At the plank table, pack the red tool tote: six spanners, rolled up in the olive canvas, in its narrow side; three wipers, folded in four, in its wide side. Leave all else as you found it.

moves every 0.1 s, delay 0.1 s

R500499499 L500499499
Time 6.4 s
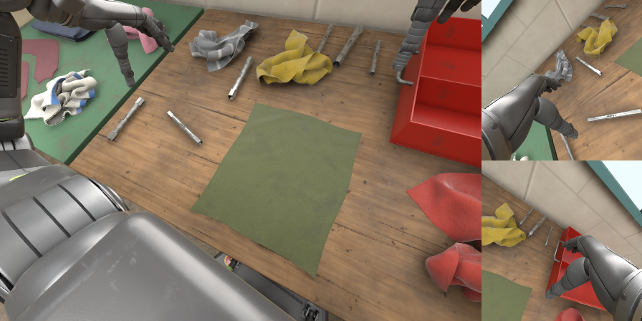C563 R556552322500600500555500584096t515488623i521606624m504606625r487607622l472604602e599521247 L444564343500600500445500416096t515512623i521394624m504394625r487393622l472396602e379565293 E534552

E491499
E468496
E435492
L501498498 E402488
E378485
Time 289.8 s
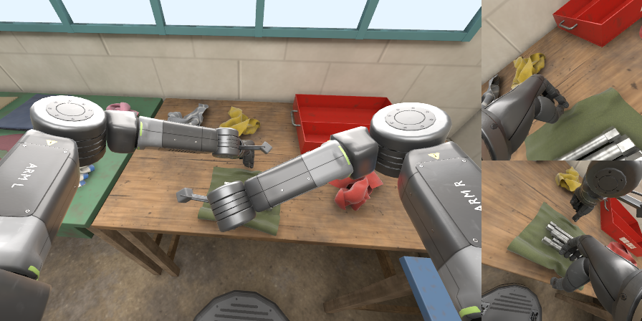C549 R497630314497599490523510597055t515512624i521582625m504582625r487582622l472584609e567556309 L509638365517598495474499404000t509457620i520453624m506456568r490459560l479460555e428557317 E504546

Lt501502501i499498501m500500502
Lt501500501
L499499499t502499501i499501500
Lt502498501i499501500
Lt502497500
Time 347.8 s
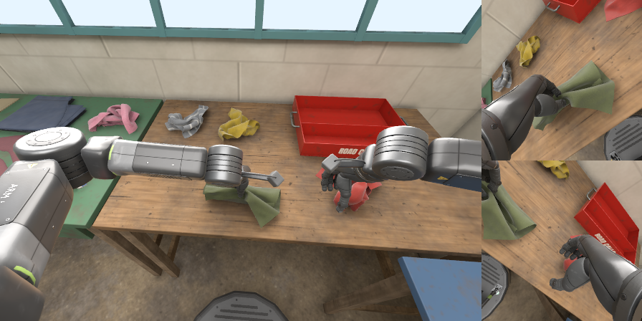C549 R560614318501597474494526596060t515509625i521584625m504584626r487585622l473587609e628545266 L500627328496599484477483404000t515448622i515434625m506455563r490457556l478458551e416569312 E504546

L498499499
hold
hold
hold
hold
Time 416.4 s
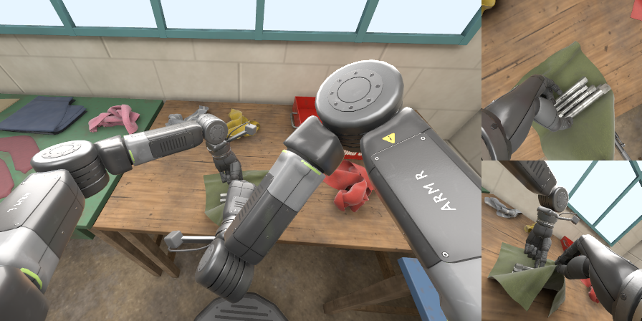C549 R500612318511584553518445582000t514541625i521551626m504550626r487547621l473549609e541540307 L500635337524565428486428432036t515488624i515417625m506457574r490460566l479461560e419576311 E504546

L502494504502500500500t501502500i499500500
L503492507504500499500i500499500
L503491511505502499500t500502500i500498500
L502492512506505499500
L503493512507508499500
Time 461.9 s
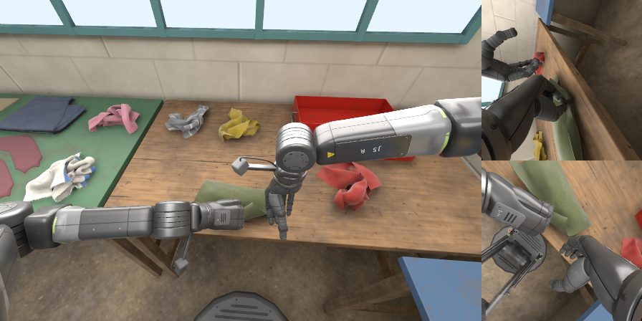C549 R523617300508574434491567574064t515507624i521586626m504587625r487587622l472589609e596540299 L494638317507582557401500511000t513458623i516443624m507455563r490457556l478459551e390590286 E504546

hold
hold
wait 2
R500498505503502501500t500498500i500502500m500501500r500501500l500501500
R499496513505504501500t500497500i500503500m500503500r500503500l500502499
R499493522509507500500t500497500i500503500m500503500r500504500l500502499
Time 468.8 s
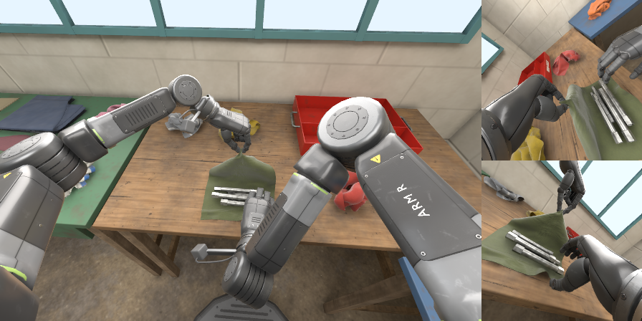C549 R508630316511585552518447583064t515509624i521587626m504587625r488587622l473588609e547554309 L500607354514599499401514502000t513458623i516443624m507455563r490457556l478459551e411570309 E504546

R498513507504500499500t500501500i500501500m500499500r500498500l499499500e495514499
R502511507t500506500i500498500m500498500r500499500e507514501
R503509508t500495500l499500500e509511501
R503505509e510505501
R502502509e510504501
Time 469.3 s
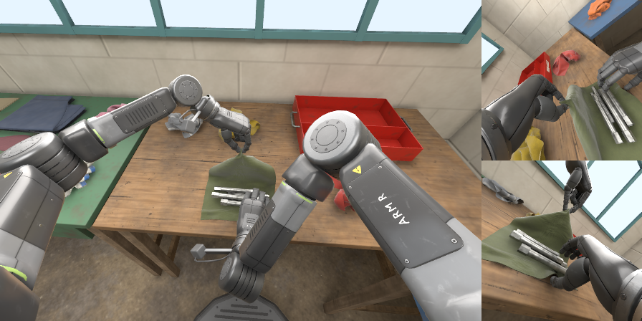C549 R507636321512582556517442580058t515512625i521585626m504585625r488585622l472587610e542559308 L500607354514599499401514502000t513458623i516443624m507455563r490457556l478459551e411570309 E504546

R502499509e512502502
R503499509t500499500l501499500e513502502
R502499509e511502501
R501498507t500501500i500498500m500498500r500498500l500498500e509501501
R498496503t500504500r500494500l500495500e506504500
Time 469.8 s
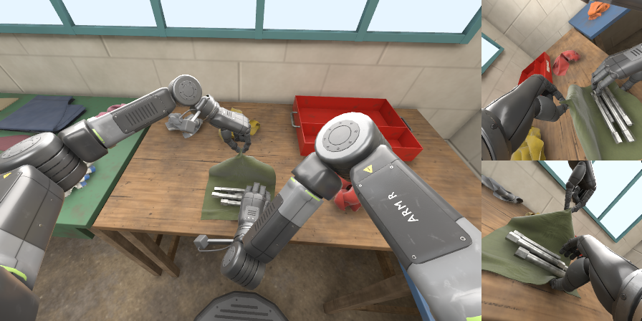C549 R508636326512582556517443580060t515510625i521584626m504584625r488585622l473586610e548561309 L500607354514599499401514502000t513458623i516443624m507455563r490457556l478459551e411570309 E504546

R496494500t500512499i500495500m500497500e505504500
R495493499t501519497i500491499m500495499r500495500l500496500e505504500
R496493498t500501500i500496500m500495500r500498500e504504500
R496494498t500501500i500498500m500498500r500495500l500495500e504505500
R496495498t499494501m500499500r500499500l500499500e503505500
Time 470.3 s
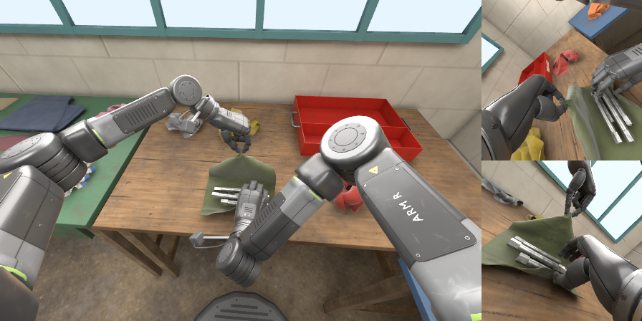C549 R506633327513582556517442580042t515521624i521577625m504578625r488578622l473580610e551563309 L500607354514599499401514502000t513458623i516443624m507455563r490457556l478459551e411570309 E504546

R497496498m500498500l500499500e504506499
R498497498r500501500e504506499
hold
hold
hold
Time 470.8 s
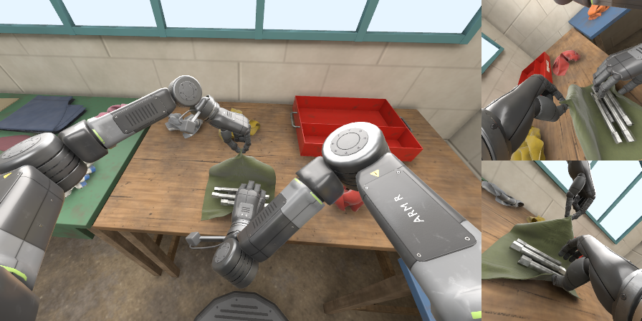C549 R504632326512582556517442580044t515518624i521577625m504576625r488577622l473579610e552566309 L500607354514599499401514502000t513458623i516443624m507455563r490457556l478459551e411570309 E504546

hold
hold
hold
hold
hold
hold
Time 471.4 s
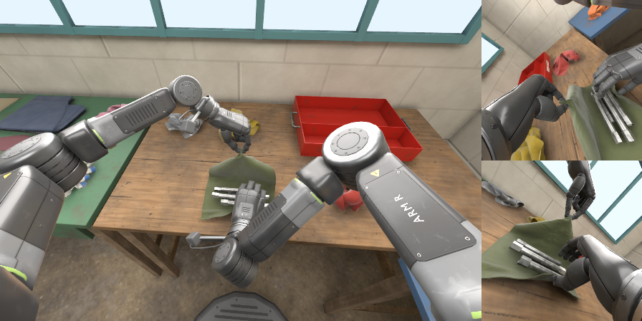C549 R504632326512582556517442580044t515518624i521577625m504576625r488577622l473579610e552566309 L500607354514599499401514502000t513458623i516443624m507455563r490457556l478459551e411570309 E504546

R501500499t500502500i500497500m500497500r500497500l500498500
R501502499t501505500m500499500r500494500l500495500
R501504498t500502500m500498500r500498500l500500499e502507499
R500504498t500504500i500495500m500495500r500495500l500497500e502508499
R500504498t500504500i500495500r500496500l500496500
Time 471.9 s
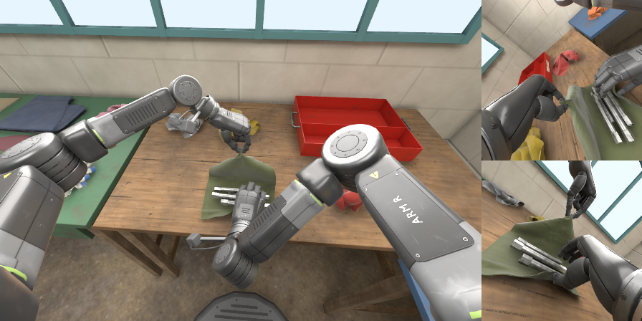C549 R504634326512582556517442580038t515521624i521574625m504574625r488573622l473576609e552567308 L500607354514599499401514502000t513458623i516443624m507455563r490457556l478459551e411570309 E504546

R500503498i500495500m500495500r500495500
R501503497t500504500i500495500m500495500r500496500l500496500
R501502497t500504500i500495500m500495500r500495500l499495500e496499500
R500501497t500504500i500495500m500495500r500495500e494497500
R500500497t500504500i500495500m500495500r500495500l500495500e494496500
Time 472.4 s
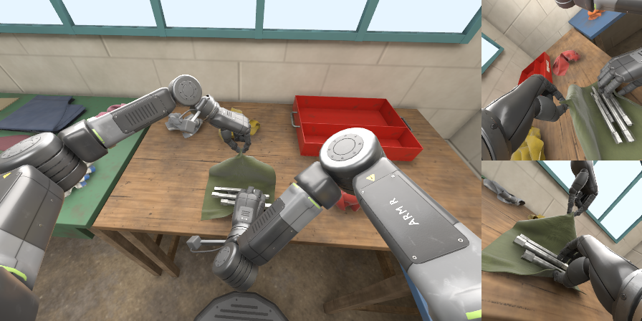C549 R504635325512582556517442580024t515527624i521565625m504566625r488565622l472569609e552568308 L500607354514599499401514502000t513458623i516443624m507455563r490457556l478459551e411570309 E504546

R500501496t500504500i500495500m500495500r500496500l500494500e494497500
R500501496t500504500i500494500m500495500r500495500l500494500e494497500
R500501496t500504500m500495500l500495500e495498500
Rt500505500i500494500m500495500r500495500l500494500e495498500
R500501497t500505500i500494500m500495500r500495500l500494500
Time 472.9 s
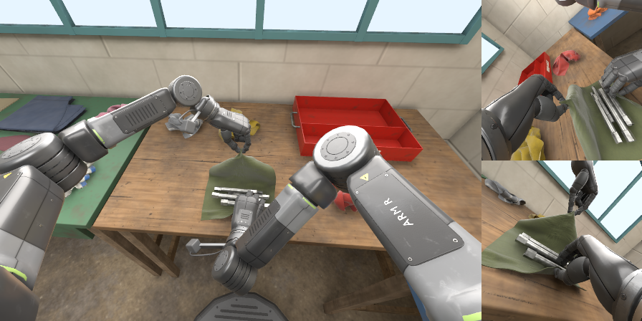C549 R504637324512582556517442580010t515533624i521558626m504558625r488558622l472561609e549567308 L500607354514599499401514502000t513458623i516443624m507455563r490457556l478459551e411570309 E504546

R500501496t500505500i500494500m500495500r500494500l500494500e495498500
Rt500505500i500494499m500495500r500494500l500494500e496498500
Rt500505500i500494499m500495500r500494500l500494500
Rt500506500m500495500r500495500
Rt500507500m500495500
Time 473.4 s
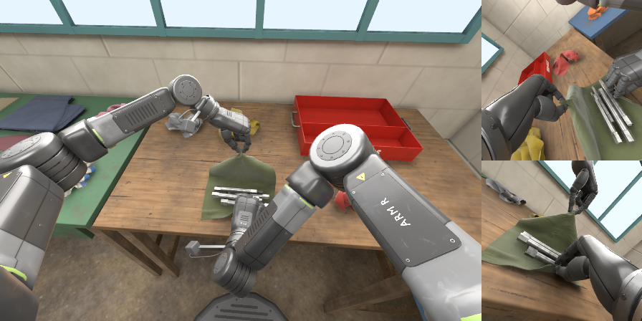C549 R503637323512582556517442580000t515538625i521551626m504550626r487549622l472551610e547566308 L500607354514599499401514502000t513458623i516443624m507455563r490457556l478459551e411570309 E504546

Rt500508498i500496499m500499499
Rt501517494i499491497m500496498l500499500
Rt502525489i498486494m500494496
Rt503528488i498484493m500493496
hold
Rt504526489
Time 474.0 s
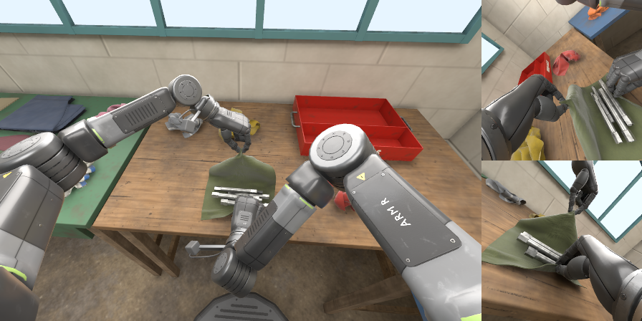C549 R503637323512582556517442580000t514540625i518550625m503548625r488547622l472549610e547566308 L500607354514599499401514502000t513458623i516443624m507455563r490457556l478459551e411570309 E504546

hold
hold
Rm502494497
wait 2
R501497499
R501496500 L502498500
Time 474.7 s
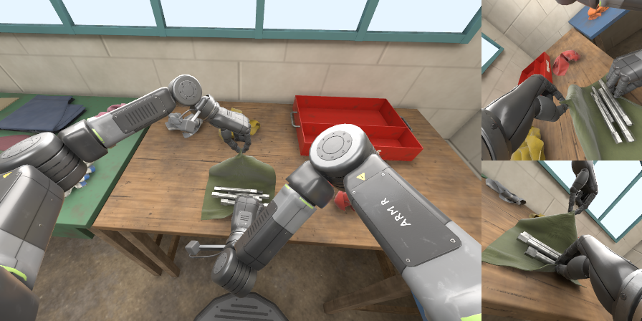C549 R503637323512582556517442580000t515540625i521550626m504548625r488547622l472549610e547566308 L500607354514599499401514502000t513458623i516443624m507455563r490457556l478459551e411570309 E504546

R501493500 L503498501500501500500
R500491500499500501500 L503498501500502500500
R500489501 L503498501
R500489501499500500500 L503497501500501500500
R501488501e506495501 L503497501500502500500
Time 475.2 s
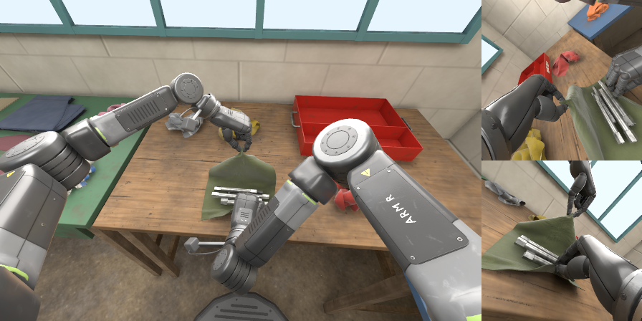C549 R503633324512582555517443580000t515540625i521550626m505548625r488547622l472549610e548563309 L501606355514599499401514504000t513458623i516443624m507455563r490457556l478459551e412570310 E504546

R501488502e509497501 L503498501
R501489503499500501500e511497501 L504499502
R501489503e510497501 L504500502
R501489503e510498501 L503500502501501501500
R501489504e509500500 L503500502
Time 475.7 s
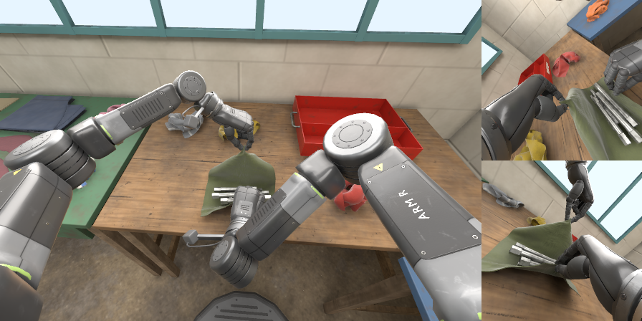C549 R503628325512583554518445581000t515540625i521550626m505548625r488547622l472549610e552562309 L502606356515599499401515506000t513458623i516443624m507455563r490457556l478459551e414570311 E504546

R500489504500500500500 L503500502500501500500
R501490504 L503501502
R501490505 L502502502
R501490505 L502503502500501499500
R501490505 L503503502
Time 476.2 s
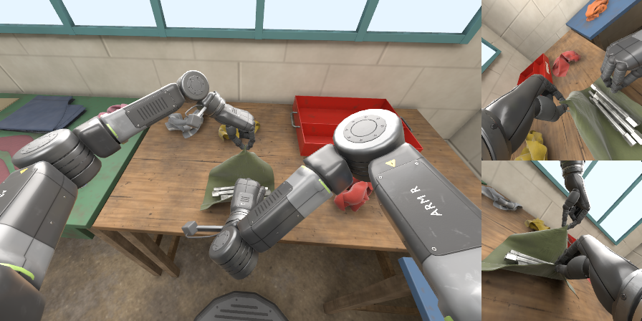C549 R503624328512583554518445582000t515540625i521550626m505548625r488547622l472549610e555559309 L503607358514599498401514507000t513458623i516443624m507455563r490457556l478459551e417570312 E504546

R501490505e501486501 L503504502
R502490505e499482501 L503504501
R501490505500500500500e498484500 L502504502500500499500
R501490505e502487500 L502504502
R501489505 L502504502
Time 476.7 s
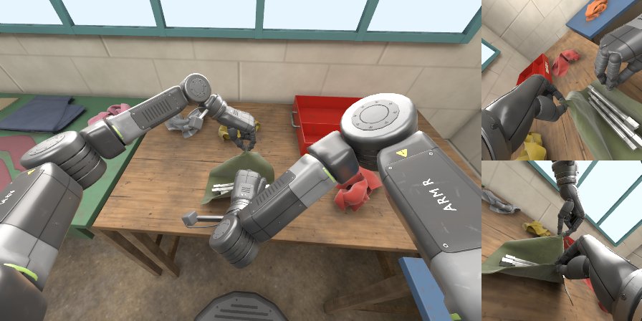C549 R504619331512584554518445582000t515540625i521550626m505548625r488547622l472549610e555553310 L504610359515599498402516508000t513458623i516443624m507455563r490457556l478459551e419572312 E504546

R502490505 L503505502501501499500
R502490505 L503504502
R501490506 L502504501
R501491505 L502503501500500499500
R501493503 L502502501
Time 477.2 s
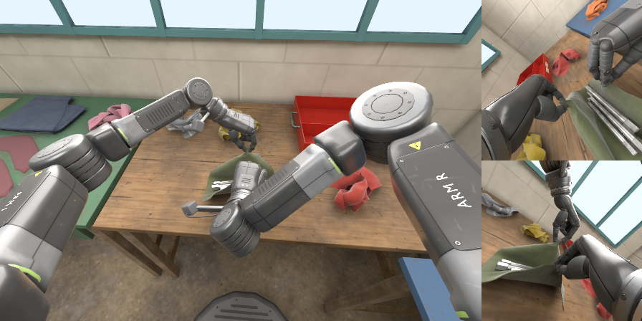C549 R504615335512584554518445582000t515540625i521550626m505548625r488547622l472549610e557548309 L505613361517599499402517509000t513458623i516443624m507455563r490457556l478459551e420574312 E504546

R501495501 L501501501
R501496500
L501499499
hold
hold
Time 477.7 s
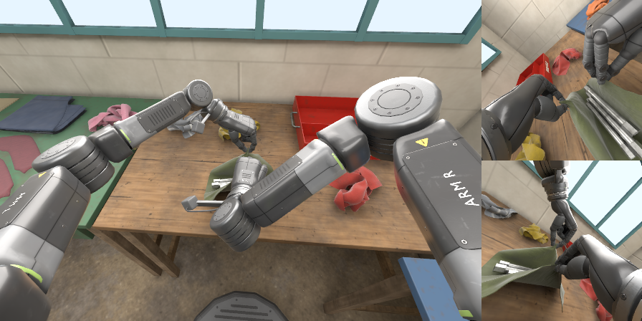C549 R504613336512584554518445582000t515540625i521550626m505548625r488547622l472549610e558547309 L506614362518598498402518509000t513458623i516443624m507455563r490457556l478459551e421575312 E504546

hold
hold
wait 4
R500498497 L501498497
R499498496 L502498495500500499500
R498498493 L503498493500500498500
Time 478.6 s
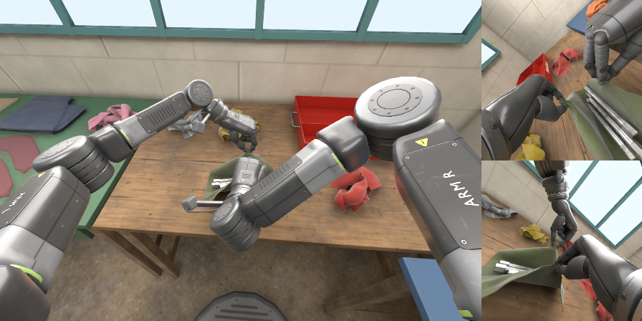C549 R504613336512584554518445582000t515540625i521550626m505548625r488547622l472549610e558547309 L506614361518598498402518509000t513458623i516443624m507455563r490457556l478459551e421575312 E504546

R497498492e493496500 L503498491499500497500
R496498491e492498500 L503498490499500497500
R497497491500500500500e497505500 L503498491500500496500
R498498493498500500500 L503499494500500496500
R499498497497500501500 L502501499500500495500
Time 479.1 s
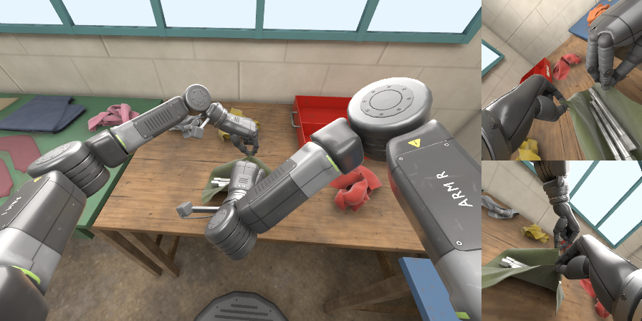C549 R502613332512584553518445582000t515540625i521550626m505548625r488547622l472549610e556547309 L508614358524597498403524509000t513458623i516443624m507455563r490457556l478459551e419577310 E504546

R500500501495500501500 L502504505499499493500
R501500504493500502500 L500506509499499492500
R501500505493500502500 L499507511500499492500
R502501505493500502500 L499506512500499492500
R502501506492500502500 L500507512500498492500
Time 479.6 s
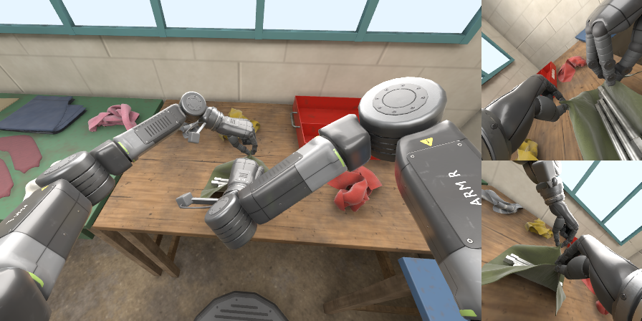C549 R502614333510589544519455587000t515541625i521550626m505548625r488547622l472549610e559547309 L508617362536593497407536507000t513457623i516443624m507455563r490457556l478459551e419582309 E504546

R502500506491500502500 L499508511500498493500
R502501507489500504500 L499509510500498493500
R502502508487500506500 L499509509500498494500
R502502509485499507500 L500510509500497495500
R502502509484499507500 L500509509500497495500
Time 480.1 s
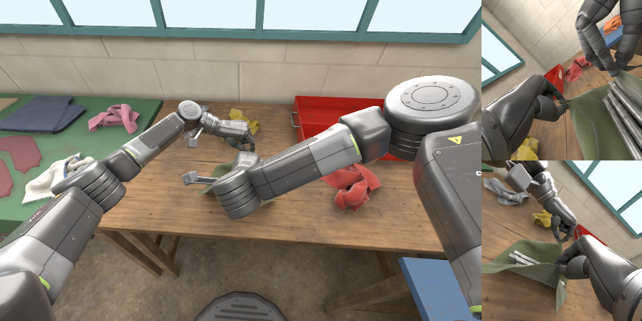C549 R502616337503597525521475594000t515541625i521550626m505548625r488547622l472549610e567546309 L507621368547588498412547504000t513457623i516443624m507455563r490457556l478459551e423588308 E504546

R503502510484499507500 L500509508500497495500
R503503510484499507500 L499508508500497495500
R503505510484500508500 L499507506500498496500
R502506510484501509500 L500505503500499498500
R503508510485501509500
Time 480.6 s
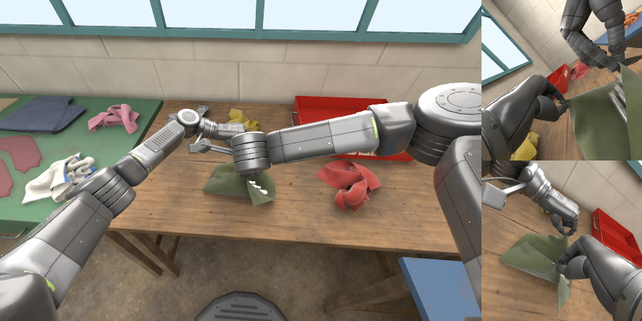C549 R503618341490599496522506597000t515541625i521551626m505548625r488547622l472549610e577547307 L507626372554584500416554500000t513457623i516443624m507455563r490457556l478459551e427591307 E504546

R503509511485501509500
R503509511486501509500
R503509510486501509500
R503510509488501508500
R502511508489501506500
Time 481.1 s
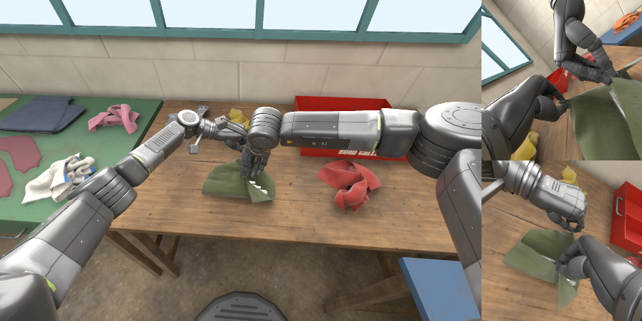C549 R503623346473592471520535592000t515541625i521551626m505548625r488547622l472549610e582553305 L507626372555584500416555499000t513457623i516443624m507455563r490457556l478459551e428592307 E504546

R502512507490501505500
R502511506492501504500
R502511506492501504500
R501511506493501504500
R501508505494501503500
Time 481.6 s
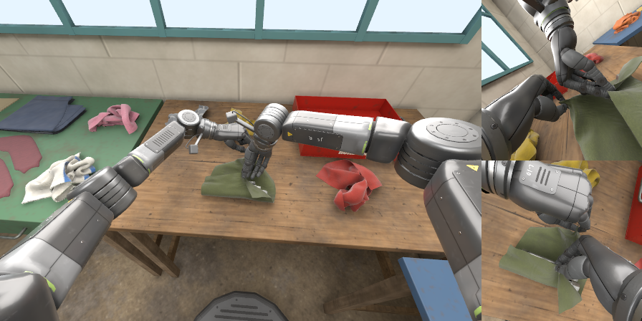C549 R504630350465583457518551584000t515541625i521551626m505548625r488547622l472549610e581560305 L507626372554584500416554499000t513457623i516443624m507455563r490457556l478459551e428592307 E504546

R501505503496501501500
hold
hold
hold
hold
hold
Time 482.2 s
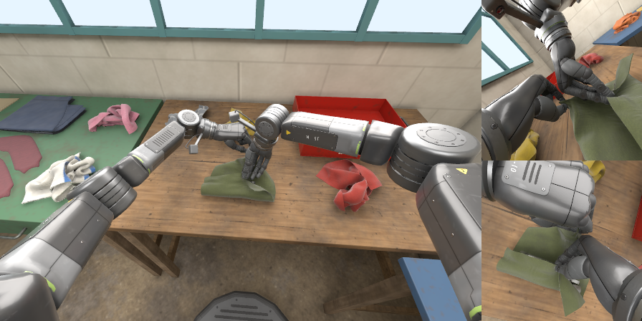C549 R504632351463580453518556581000t515541625i521551626m505548625r488547622l472549610e579563305 L507626372554584500416554499000t513457623i516443624m507455563r490457556l478459551e428592307 E504546

hold
hold
Rt503524490i499484494m500494497
R500499500501500499500t502517493i499489496m500497498r500502500l500502500
R500500501502499499500t501502498i502501499m500506500r500508500l500508500
R499500502503499498500t501501499i503501500m500504500r500505500l498506500
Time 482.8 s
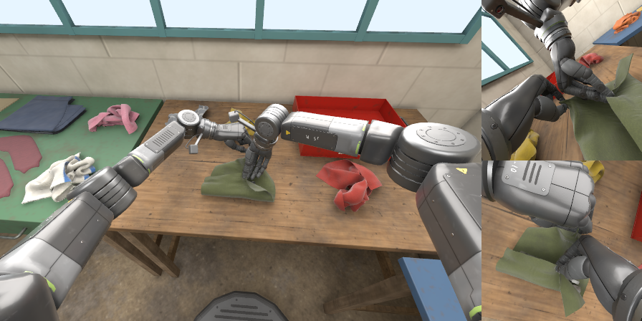C549 R504632351464581454518555582000t514541625i519551626m504548625r488548622l472550610e579563305 L507626372554584500416554499000t513457623i516443624m507455563r490457556l478459551e428592307 E504546

R499499503504499498500t501495499i501509500m500510500r500508500l500506500
R499498503504499498500t501500500i501508500m500504500r500502500
R499496502506499496500t502494499i501512497m500507500r500507500l501506500
R499492501509499495500t500498500m500502500r500503500l500504500 Lt504484493i503517493
R498488500512498494500t500493500i500513498m500507500r500508500l500506500 Lt503492497i502509497m500500499l500499500
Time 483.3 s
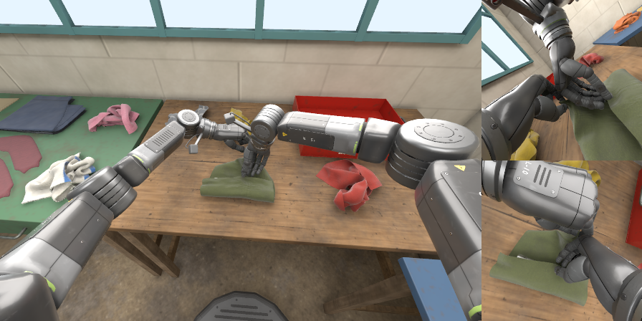C549 R504631353469586460519547586009t515536624i522560624m504558625r488558622l473559610e578562306 L507626372555584500416555499000t513457623i516443624m507455563r490457556l478459551e428592307 E504546

R497484499514498493500m500505500r500505500l500506500
R497480496515499493500t500494500i499508500m500506500r500506500l500506500
R496477493516499492500i499503500
R496476491516499492500i500497502 Lm500500501
R495475490516499492500t500500501i500502502
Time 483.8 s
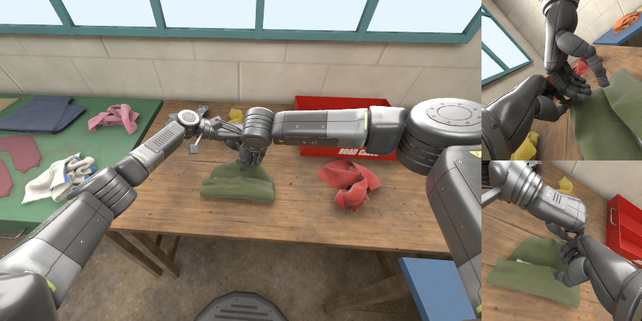C549 R502623353482597484521520596025t515529624i521572623m504565625r487566622l473567610e578553307 L507626372555584500416554499000t514458623i517443624m507455562r490457556l478458551e428592307 E504546

R497478487515499492500i500497501 Lt503490497i501510497
R497481484515500492500t500502500i500497500m500498500r500498500l500499500 Li501510496
R498486478516500492500i500497500 Lt503489496i501511496
R497488473516500492500t500502499i500497500m500497500r500497500l500498500 Lt503488496
R498491471516501492500t500501500i500497501 Li502512495
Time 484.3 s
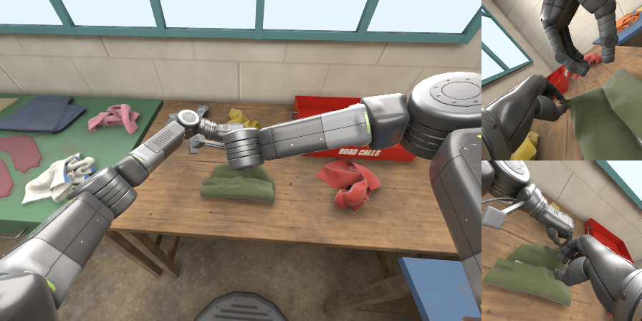C549 R501613346497599513521488597021t515530624i521569625m504564625r488564622l473567610e573544307 L507626372555584500416555499000t513458623i516443625m507455563r490457556l478458551e428592307 E504546

R498492472515501493500t500501500l500498500 Lt503487495i502513495
R499494477512501494500t500501500i500496500 Li502514495
R500495484508500495500t500502499i500498499 Lt503486495
R500497492t501509498i500496499m500498500 Lt504486494i503515494
R501498497501500499500t500501500i500499500m500501500 Lt504485494i503516494
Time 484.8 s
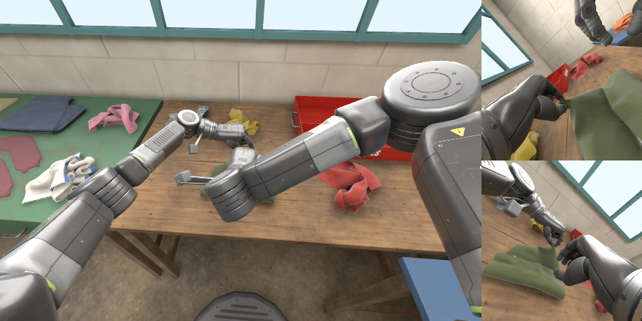C549 R501610335507594533520466592016t515532624i521564625m504562625r488563622l473564610e564541309 L507626372555584500416555499000t513458623i516443625m507455563r490457556l478458551e428592307 E504546

R501499499t500506498i500496499m500499499 Lt504484493i503516493
Rt499496501i500500501m500501500 Li502517493
Rt500501500i500499500m500499500 Lt503483493
Rt501507498i500497499m500498500 Lt503482493i502518493
Rt500497501i500500501m500500501 Li503518492
Ri500501501 Lt504481492i503519492
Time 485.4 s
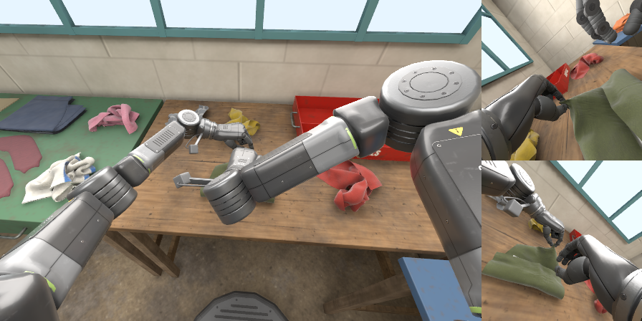C549 R501610335508594534520466592006t516539622i521560624m504561625r488563622l473564610e563541308 L507626372555584500416555499000t513458623i516443625m507455563r490457556l478458551e428592307 E504546

Lt504480491i503520491
Li504520491
Li502521491
Lt506481492i497516492
Lt509481492i503519491
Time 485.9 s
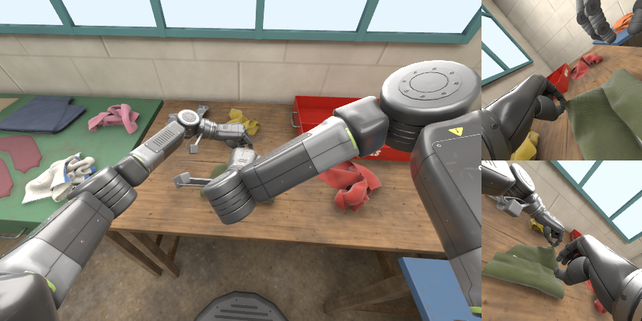C549 R501610335508594534520466592014t515532624i521561626m504562626r488563622l473564610e563541309 L507626372555584500416555499000t507456622i516446624m507455563r490457556l478458551e428592307 E504546

Lt510480492
Lt510479491i504520490
hold
Li504521490
Lt510478490i504521489
Li504522489
Lt510477489
R500502497501500500500i500499500m500499500r500499500l500499500
R498507494502499500500
R496514490504498500500t500502499i500498499r500497500l500497500
R495521487506497499500t501509498i500495499m500498499
R494525484506496499500t500502500i500499500m500499500r500497500l500497500e483525502
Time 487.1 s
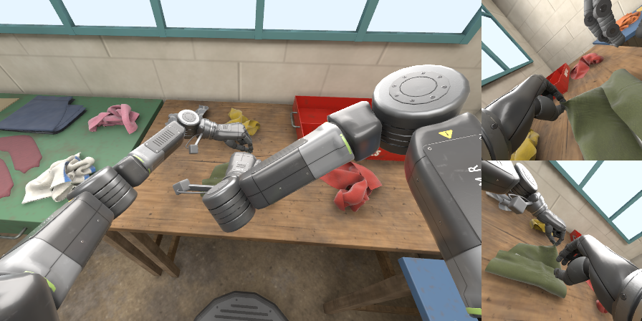C549 R500613334507593536518463591013t515533624i521560625m504561626r488561622l473563610e560543309 L507626372555584500416555499000t507456622i517446624m507455563r490457556l478458551e428592307 E504546

R493526484507496499500t500505499i500497499m500498499e489537502
R494525485507496499500t499498501i500499500m500498500r500497500l500498500e493543500
R495524488506497499500t500501500m500499500e496540498
R497523492505497499500t501508497i500496499m500498499e496531497
R499522496505497500500t500499500i500501500m499500500e492516498
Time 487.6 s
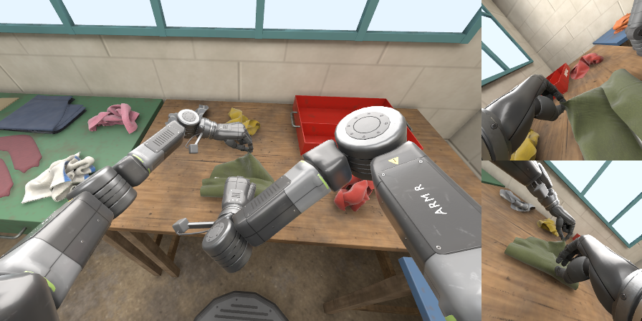C549 R496626327506588547511452587006t515537624i521557625m504558625r488557622l473559610e555561309 L507626372555584500416555499000t507456622i517446624m507455563r490457556l478458551e428592307 E504546

R500520500504497500500t500503499i500499499m500499499l500499500e488504499
R500518501504497500500t499495502i500501501m500499501e484497499
R501516502503498500500t500500501m501500500e485497499
R501513503t501508497i500496498m500498499e490499499 L501499499
R501509503t500501500i500499500m500499500e494502499
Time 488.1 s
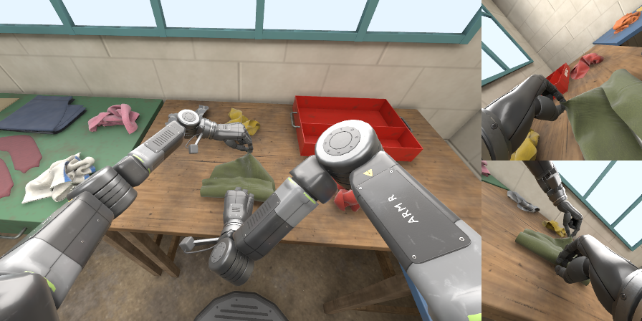C549 R496637327504584554507446584004t515538624i521556625m504557625r488556622l473558610e548564309 L507626372555584500416555499000t507456622i517446624m507455563r490457556l478458551e428592307 E504546

R502505502500500500500t501506498i500497499m500498500e498501500
R501503501t501505499i500497500m500498500e499500500 L501497498e497497501
Rt500498501i500501500m500501500 L500495497500500501500
Rt500498501i500501500m500501500 L499492495500500503500
Rt499495502i500501501m500501501 L500491493500500504500
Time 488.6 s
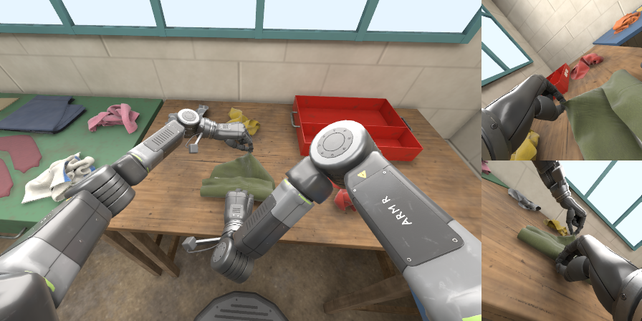C549 R496640329504584554507446584000t516543623i521554625m504555624r488556622l473558610e546565308 L507625372554584500416554499000t507456622i517446624m507455563r490457556l478458551e427591307 E504546

R501499499i500501501 L500489492501501504500
L500488492500501505500
Rt500499500 L500488492500501505500
L500488492500500505500
L499489491500500505500
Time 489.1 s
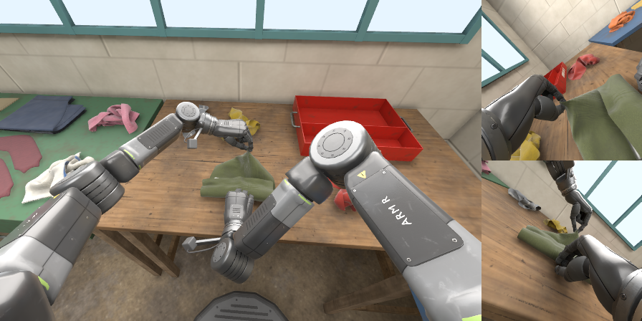C549 R496640329504584554507446584003t515538624i521556626m504556625r488556622l473558610e546565308 L507621369547588500412547500000t507456622i517446624m507455563r490457556l478458551e422588307 E504546

L500489490500501505500
L499490490500501505500
L500491490500501505500
L500492490500501505500
L500492490500500505500
